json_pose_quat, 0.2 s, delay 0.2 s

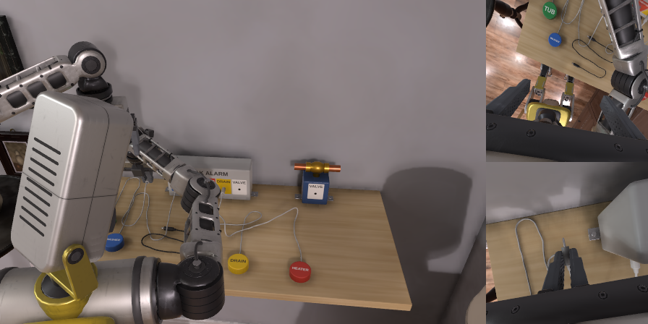R 626 -47 945, 34 -5 -94, -16 -99 0, 10. L 340 -33 1232, 0 0 -100, 0 -100 0, 110. Base. Camera -438 -265 1698, 83 -7 -56, -10 -99 -2
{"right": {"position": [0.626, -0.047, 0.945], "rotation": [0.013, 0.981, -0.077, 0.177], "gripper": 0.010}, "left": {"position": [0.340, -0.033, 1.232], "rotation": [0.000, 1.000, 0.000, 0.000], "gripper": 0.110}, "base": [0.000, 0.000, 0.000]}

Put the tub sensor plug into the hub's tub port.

{"right": {"position": [0.560, -0.093, 0.965], "rotation": [0.018, 0.981, -0.092, 0.172], "gripper": 0.000}}
